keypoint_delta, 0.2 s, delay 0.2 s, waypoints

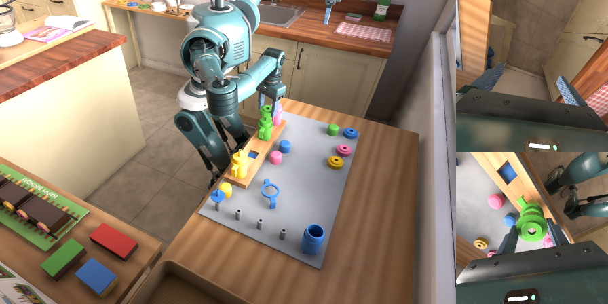R 155 620 916, 0 100 0, -64 0 77, 57. L 484 450 1458, 0 100 0, 32 0 95, 110. Base. Camera 791, 0 68 74, 100 0 0

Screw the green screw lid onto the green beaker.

R500534500495499505504499495 L500500500 B500500500
